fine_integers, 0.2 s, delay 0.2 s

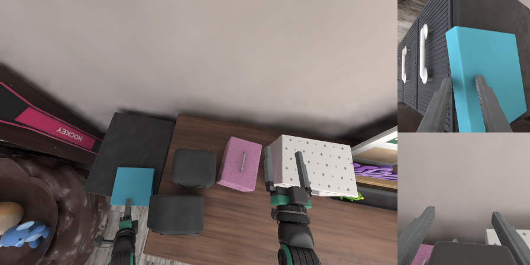R 377 -232 1025, 99 -9 -14, -10 -99 -11, 80. L 212 298 715, 62 32 -72, 77 -6 64, 33. Base. Camera 257 2 1478, 36 1 -93, 3 -100 0
37737,-23210,102513,-23477,2337,-20517,8000,21170,29815,71460,18503,19693,10378,3325,0,0,0

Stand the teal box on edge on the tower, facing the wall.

37596,-23226,102483,-23490,2337,-20506,8000,19251,29888,71693,18215,20349,10184,7288,9,-4,-2
